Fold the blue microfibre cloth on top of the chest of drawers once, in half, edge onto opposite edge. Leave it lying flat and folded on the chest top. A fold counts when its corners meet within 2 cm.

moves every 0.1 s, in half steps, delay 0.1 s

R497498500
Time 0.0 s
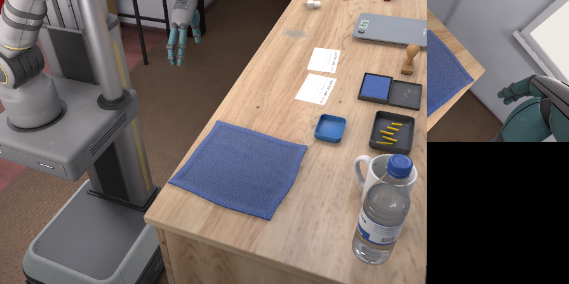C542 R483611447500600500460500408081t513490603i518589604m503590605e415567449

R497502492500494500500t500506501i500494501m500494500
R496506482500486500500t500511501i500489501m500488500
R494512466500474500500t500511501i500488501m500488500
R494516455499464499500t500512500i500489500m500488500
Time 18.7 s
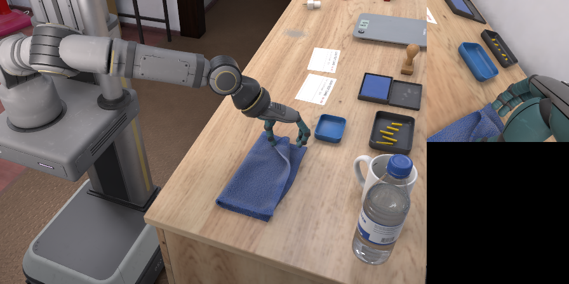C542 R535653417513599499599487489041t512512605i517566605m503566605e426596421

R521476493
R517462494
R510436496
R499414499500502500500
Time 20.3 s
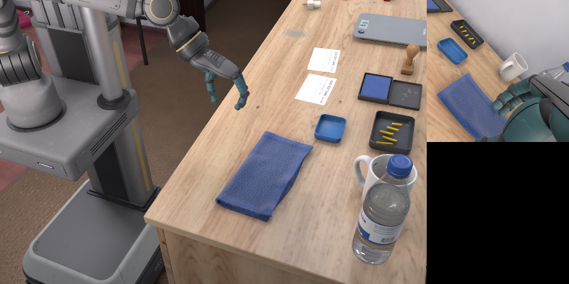C542 R501624419505600498590495456041t512513605i517566605m503566605e397563434

hold
hold
hold
hold
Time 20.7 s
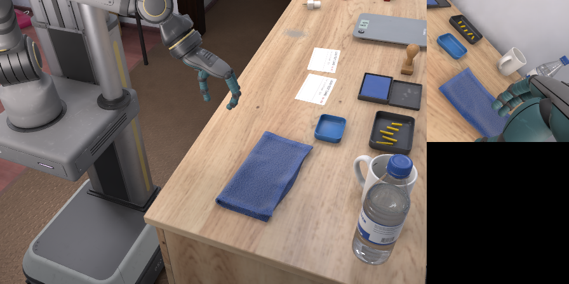C542 R498624419503600498589496454041t512513605i517566605m503566605e395562435

hold
hold
hold
hold
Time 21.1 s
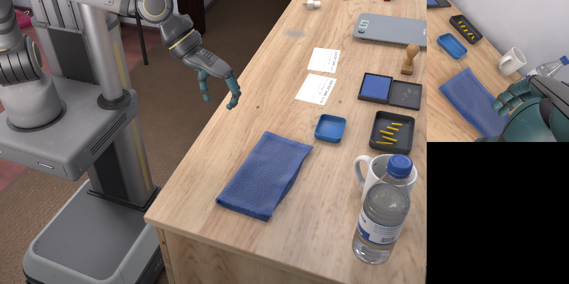C542 R498624419503600498589496454041t512513605i517566605m503566605e395562435

hold
hold
hold
hold
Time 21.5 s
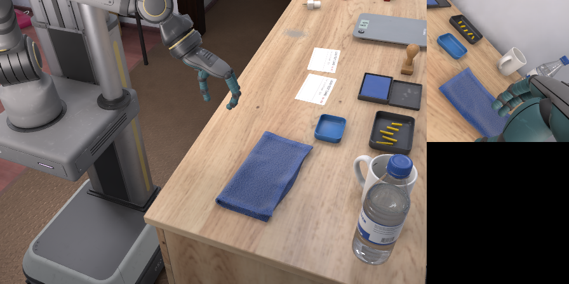C542 R498624419503600498589496454041t512513605i517566605m503566605e395562435

done
